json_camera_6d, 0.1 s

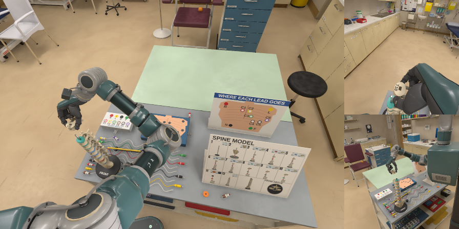R -388 42 667, -10 90 43, -97 -19 17, 18, tips 16 24 124, 15 70 125, 6 45 63, -10 43 56, -22 42 51. Base. Camera 969, -5 -58 -82
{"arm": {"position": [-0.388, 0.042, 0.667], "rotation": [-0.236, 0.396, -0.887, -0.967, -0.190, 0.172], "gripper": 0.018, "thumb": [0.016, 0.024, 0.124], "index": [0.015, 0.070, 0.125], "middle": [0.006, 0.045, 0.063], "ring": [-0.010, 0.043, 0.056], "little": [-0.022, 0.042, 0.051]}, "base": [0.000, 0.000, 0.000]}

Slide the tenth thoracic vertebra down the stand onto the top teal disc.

{"arm": {"position": [-0.382, 0.057, 0.661], "rotation": [-0.245, 0.394, -0.886, -0.964, -0.199, 0.178], "gripper": 0.003, "thumb": [0.017, 0.033, 0.122], "index": [0.016, 0.061, 0.123], "middle": [0.006, 0.044, 0.063], "ring": [-0.010, 0.043, 0.056], "little": [-0.021, 0.042, 0.051]}, "base": [0.000, 0.000, 0.000]}
